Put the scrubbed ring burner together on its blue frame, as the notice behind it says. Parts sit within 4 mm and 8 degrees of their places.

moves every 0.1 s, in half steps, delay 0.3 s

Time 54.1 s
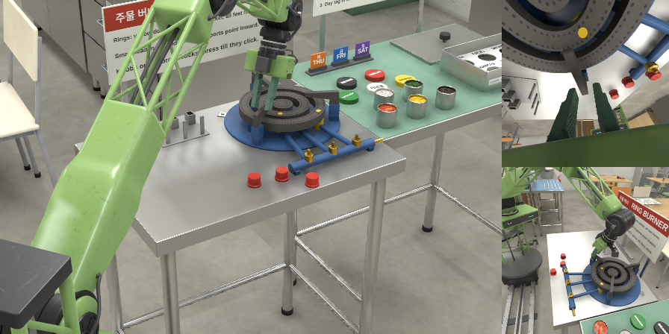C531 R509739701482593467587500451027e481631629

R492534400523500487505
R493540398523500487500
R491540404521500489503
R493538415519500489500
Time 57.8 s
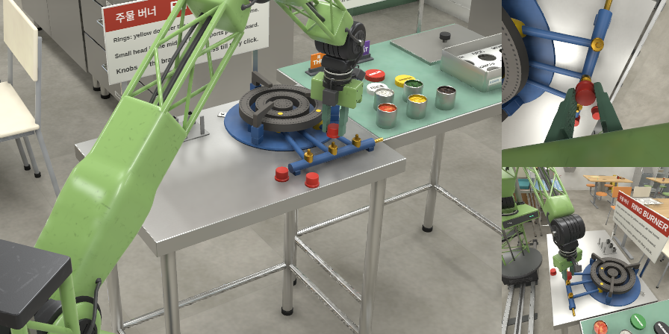C531 R555746684499600500587501451030e502617606

R511512509
R503502502
R500500500
hold
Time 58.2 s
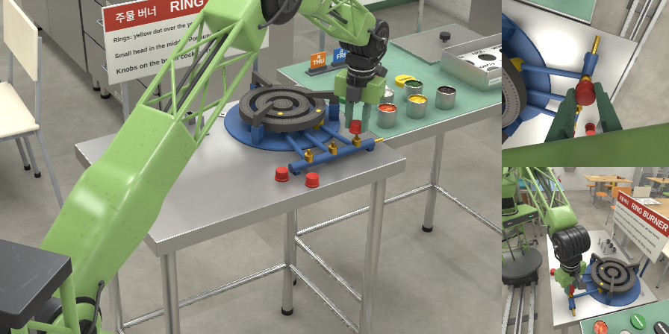C531 R567748691499600500587500451030e509627610

R500502500
R500508500
R498516499
R498526499
R500530500
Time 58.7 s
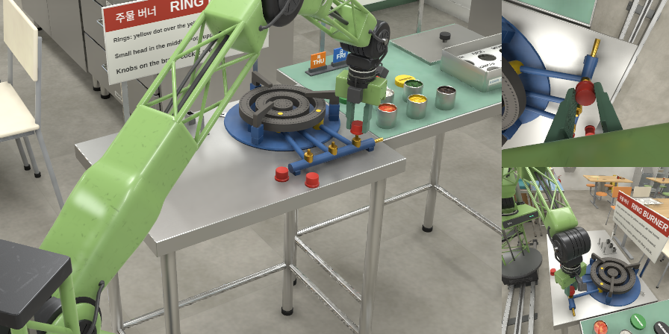C531 R568749692500600500587500451030e509628611

R500536500
R500538500
R500540500
hold
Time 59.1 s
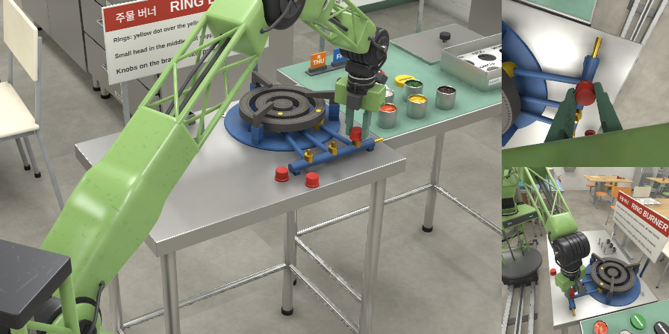C531 R568753691500600500587500451030e510630612

hold
hold
R500514500
R500500500
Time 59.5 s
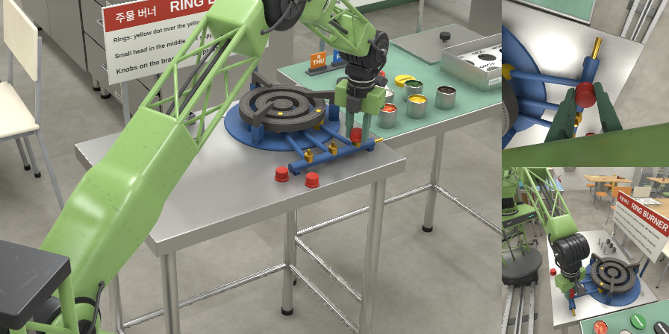C531 R568755691500600500587500450029e510631612

R500496500499498502500
hold
hold
R500496500499500502513
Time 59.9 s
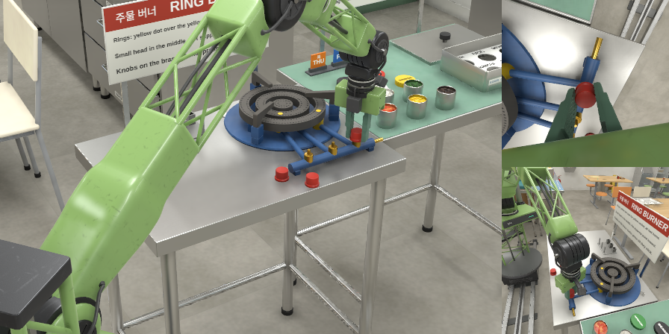C531 R568755691500600500587500451029e510630612

hold
hold
hold
R498498499
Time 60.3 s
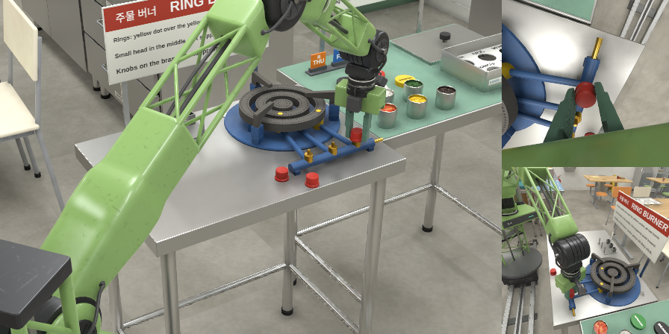C531 R568754691500600500587500451036e510630612

R498480499
R495462496
R482456478
R465464457500500500503
R445482434
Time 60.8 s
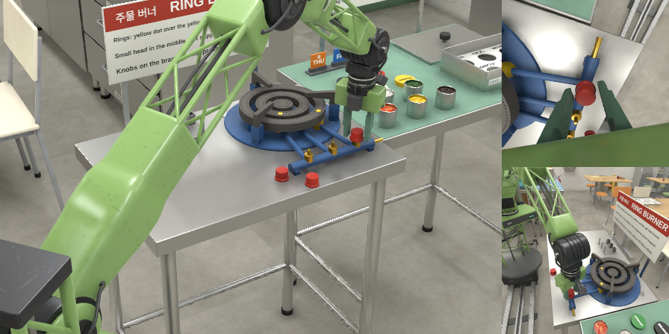C531 R568753691499600499587500451042e510630612

R432502419
R428516410
R428524410500500500500
R433528420
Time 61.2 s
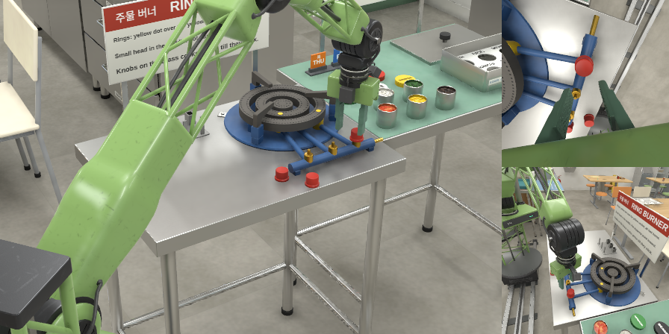C531 R560745683499600500587500451045e504617605

R442526432498500499503
R460522451
R473518469499500502500
R488512486
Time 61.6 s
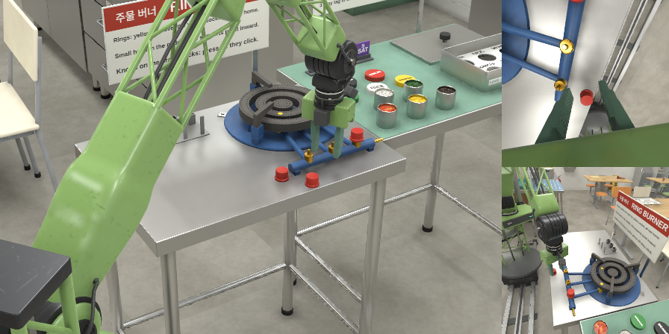C531 R545750664500600500587500451045e498605597

hold
hold
hold
R499522502
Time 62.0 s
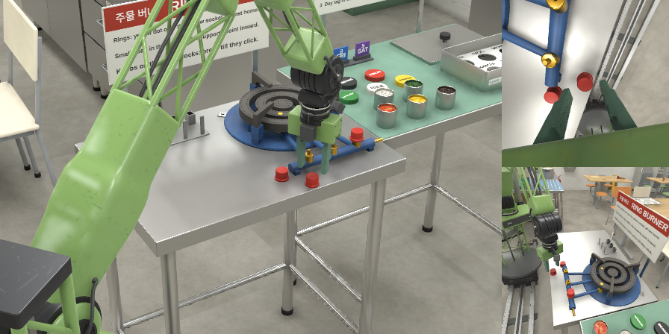C531 R539754656500600500587500451048e496602595

R499540502
R502546501
R500536500
R500522500
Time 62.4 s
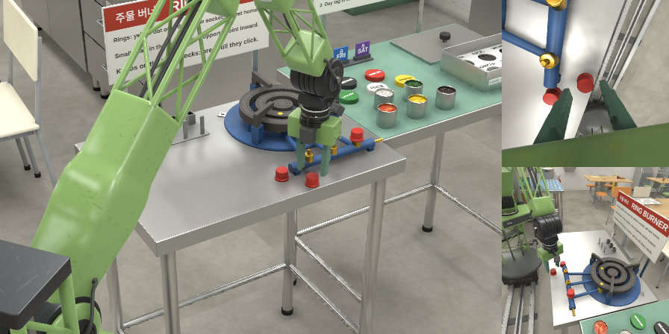C531 R539757656500600500587500451048e496603596

hold
hold
R500498500501500498460
R500500500500500500460
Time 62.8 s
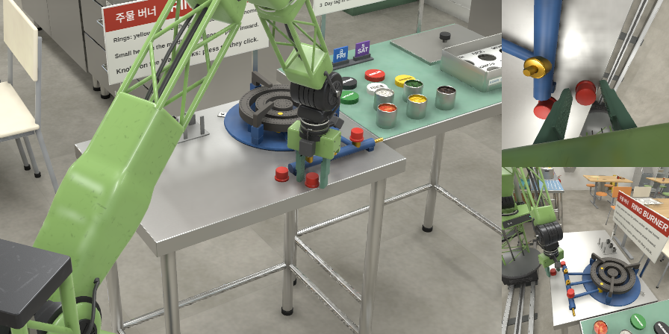C531 R539764656500600499587500451048e499608600

R500500500500500500460
R500502500500500500467
hold
hold
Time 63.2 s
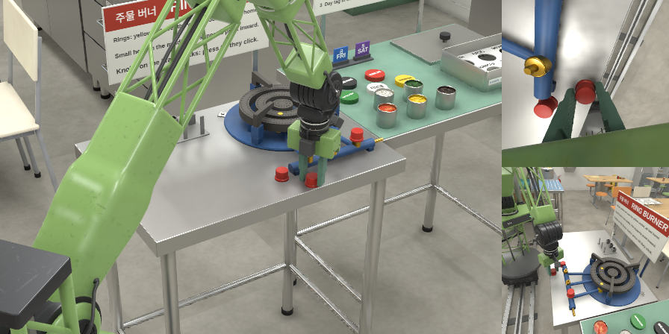C531 R539763656500600500587500451031e498608599

R502492501
R502476504
R509456517
R522444543
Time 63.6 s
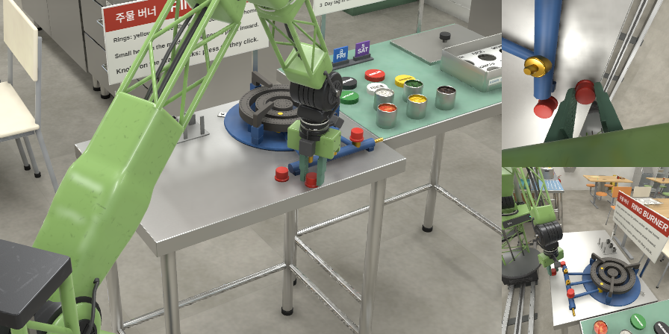C531 R539763656500600500587500451030e498608599

R535446566
R542454579
R543466582
R539480574
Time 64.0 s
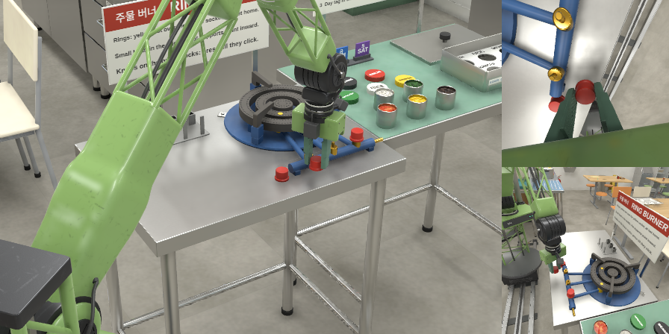C531 R542753663500600500587500451030e497605598

R530494556
R520510533
R509514517
hold
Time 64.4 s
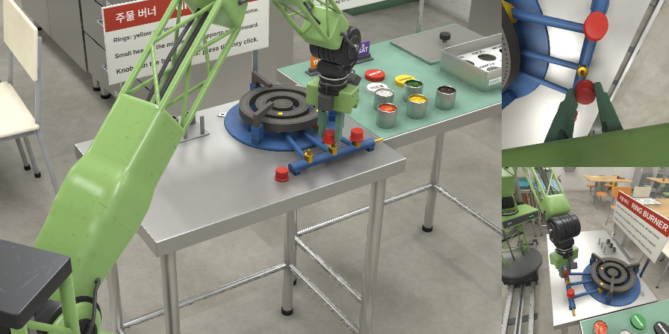C531 R551747679500600499587500451030e499612603

hold
hold
hold
R501508498
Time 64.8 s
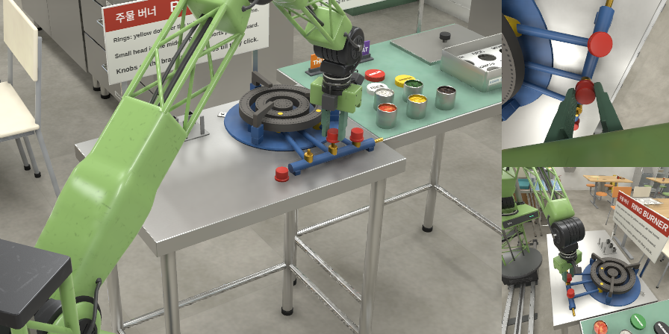C531 R553749683500600500587500451030e500616606

R501514498499500502500
R501524498
R500528500
R500534500
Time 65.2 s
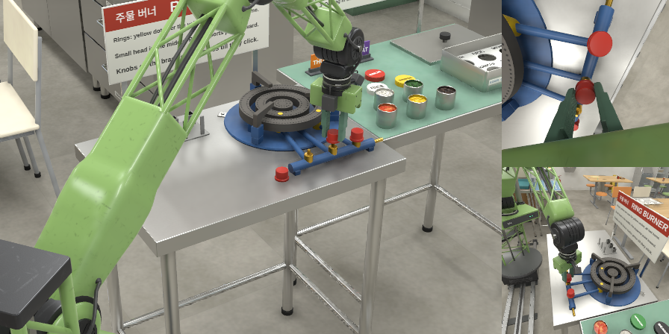C531 R553750682500600500587500451030e501616606

R500536500
R500538500
hold
hold
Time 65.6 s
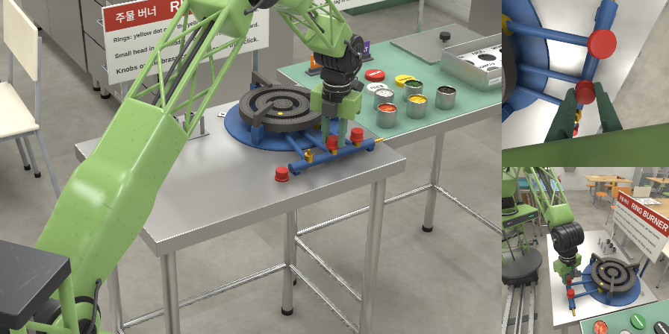C531 R553753682500600500587500452030e502618608

hold
R500514500
R500498500
R500494500
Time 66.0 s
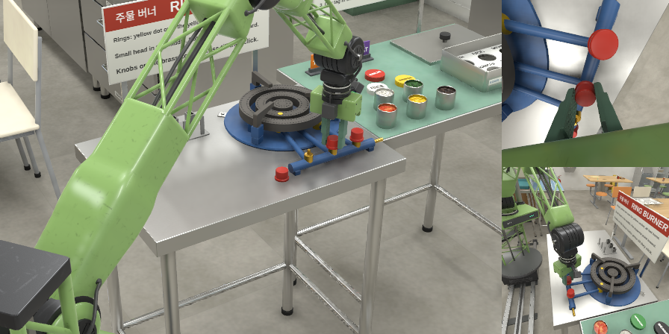C531 R553754682500600500588500452029e502619608

hold
hold
R500494500500500500513
hold
hold
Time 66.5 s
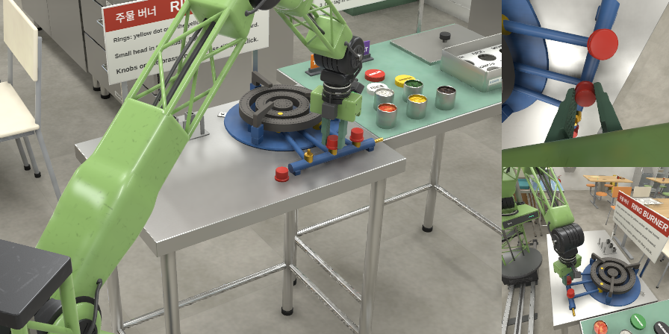C531 R553754682499600499587500452029e502619608

hold
R500490497
R498468496
R483456489
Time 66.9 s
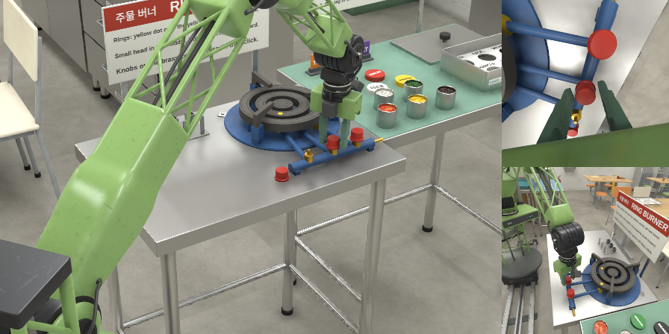C531 R553753682499600499587500452042e502618608

R459458475
R434478458500500500503
R412506444
R402528441500502500504
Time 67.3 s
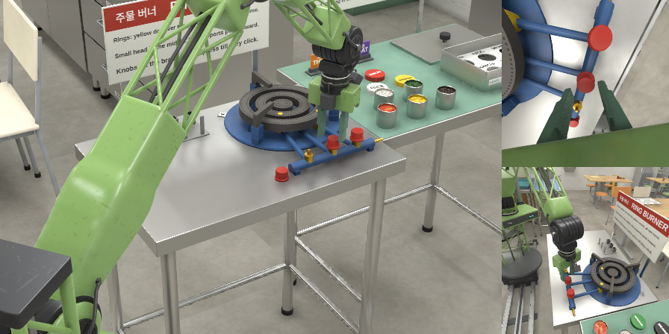C531 R550747680499600499587500451042e500614606

R406532442
R427530453
R451528469
R474520482
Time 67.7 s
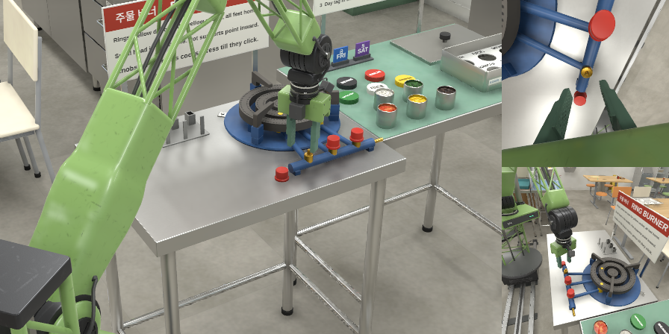C531 R531749668500600500587500451048e490603600

hold
hold
hold
hold
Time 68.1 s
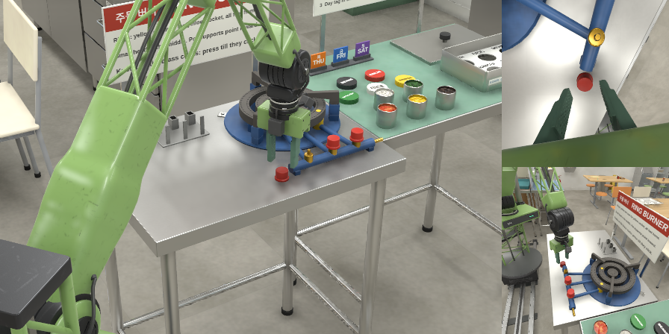C531 R522754662500600500587500451048e485600600

R499522502
R499542502502500501500
R500548503
R500536500
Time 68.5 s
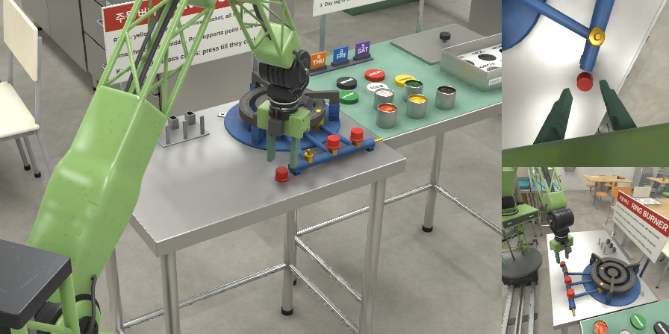C531 R522754662500600500587500451048e485600600

R500522500
hold
hold
R500500500500500500460
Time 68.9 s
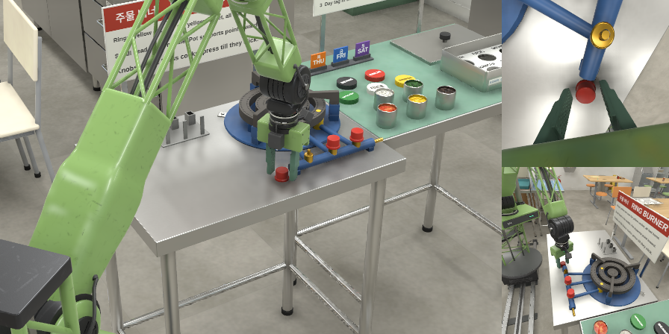C531 R522763663499600500587501451048e488605604

R500500500500500500460
R500500500500500500460
R500500500500500500462
hold
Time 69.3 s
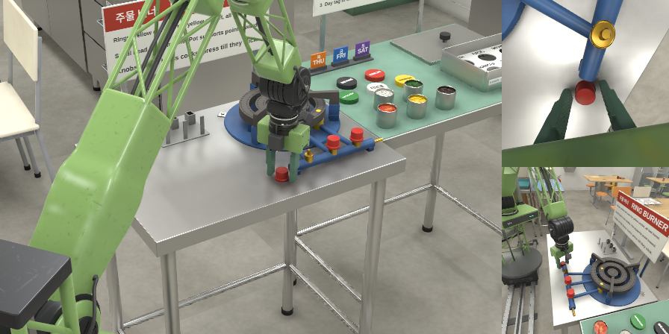C531 R522763663499600500587501451044e488606604

hold
R500496500
R500478500
R503456502
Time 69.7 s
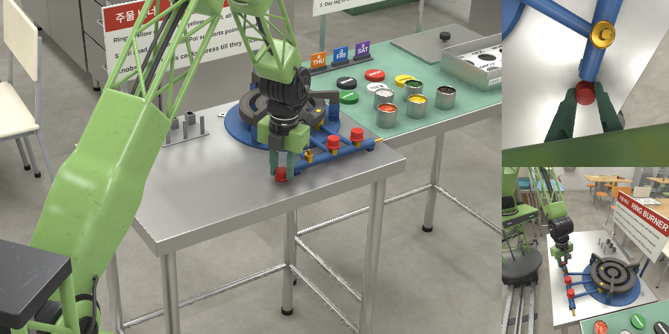C531 R522763663499600500587501451030e488606604

R519438512
R536436526
R554454538
R567472545
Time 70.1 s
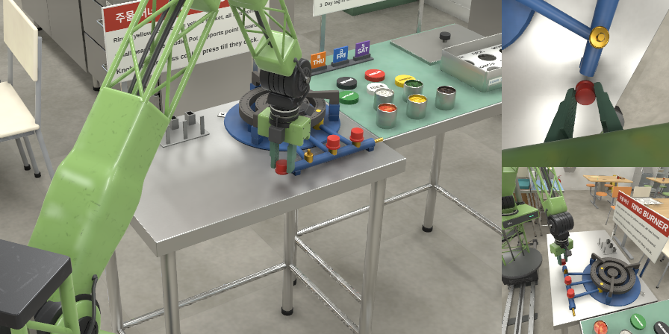C531 R522757663499600500587501451030e487603602

R557492537
R534504524
R516504512
hold
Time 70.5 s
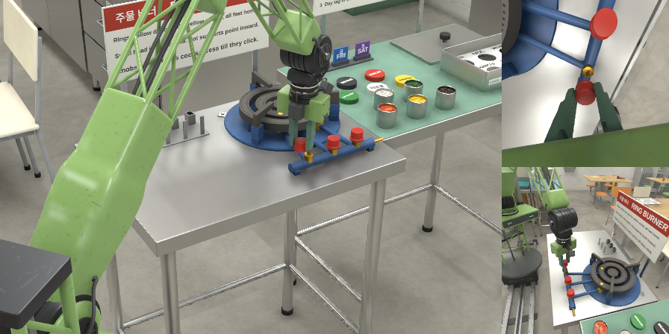C531 R535748671499600500587501451030e490603600

hold
hold
R500508500
R500516500
R500526500
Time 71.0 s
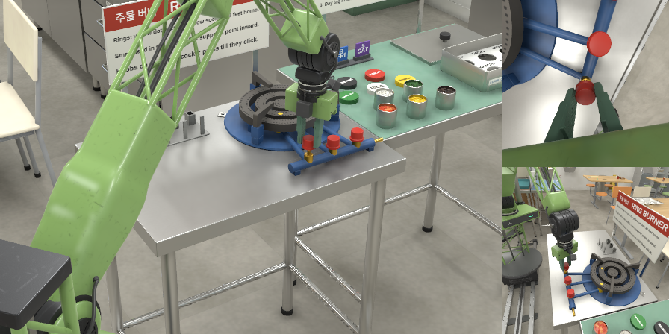C531 R538748674499600500587501451030e493606602

R500532500
R500536500
R500536500
R500538500
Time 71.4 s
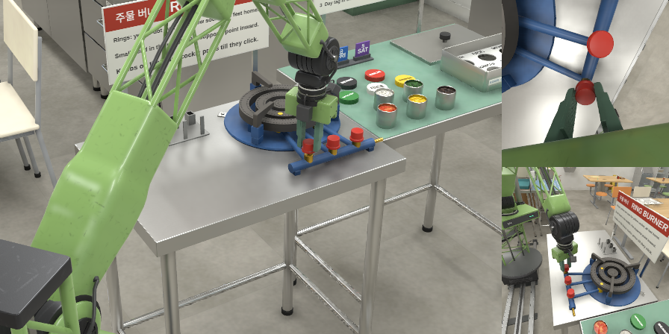C531 R538752673499600500587501451030e493608603

R498538499497498500500
hold
R498530499
R498526499
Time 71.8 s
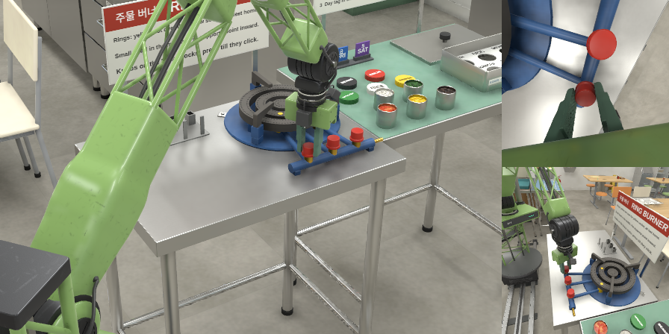C531 R538754674499600501587501450030e494609605

R498514499
R498500499
R498496499
hold
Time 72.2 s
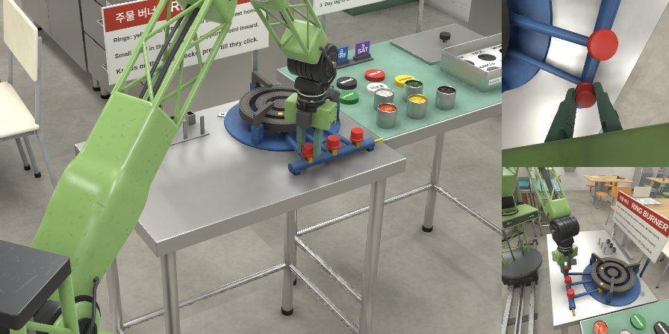C531 R538755674500600500587500451029e494610605

hold
R498496499499500502512
hold
hold
hold
